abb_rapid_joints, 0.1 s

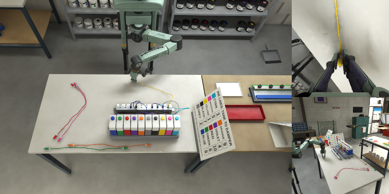R joints -61 104 80 123 -111 -87 53, 612 -39 30, -3 -7 -100, 90 -44 1, 12. Torso joints 610. Base. Camera 1596 -20 1434, -51 4 -86, 3 100 3
MoveAbsJ [-60.6,104.4,80.3,122.7,-110.6,-87.1,53.1], vmax, fine, tool0;
g_MoveTo 12.3;
Set_torso [609.7];
Set_base [0.0,0.0,0.0];

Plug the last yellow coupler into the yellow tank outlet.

MoveAbsJ [-62.2,107.3,75.6,122.0,-109.5,-88.2,57.9], vmax, fine, tool0;
g_MoveTo 0.4;
Set_base [0.1,0.0,0.0];
